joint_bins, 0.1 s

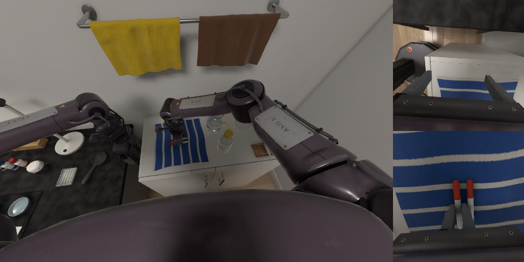R joints 81 -7 -118 60 -61 5 67, 487 52 372, 0 0 -100, 100 5 0, 13. L joints 84 60 -100 111 -76 -9 50, 417 261 472, 0 0 -100, 100 0 0, 110. Torso joints 796. Base. Camera 126 -5 1045, 53 -6 -84, -11 -99 0

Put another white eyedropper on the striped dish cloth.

128 128 128 128 128 128 128 24 128 128 128 128 128 128 128 255 128 128 128 128
